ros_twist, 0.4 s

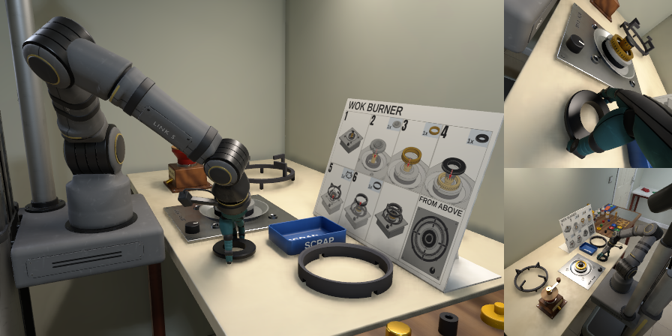R 286 -203 870, -5 -13 -99, 49 86 -14, 80, tips 15 18 106, 19 111 90, 3 111 93. Base. Camera 31 -932 1222, 37 90 -23, 92 -38 -1

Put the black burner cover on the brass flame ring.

twist: {linear: {x: 0.007, y: 0.014, z: 0.089}, angular: {x: -0.01, y: 0.00, z: 0.04}}
gripper: {position: 0.065}
thumb: {thumb_x: 0.000, thumb_y: 0.000, thumb_z: 0.000}
index: {index_x: 0.000, index_y: 0.000, index_z: 0.000}
middle: {middle_x: 0.000, middle_y: 0.000, middle_z: 0.000}
cmd_vel: {linear: {x: 0.000, y: 0.000}, angular: {z: 0.000}}
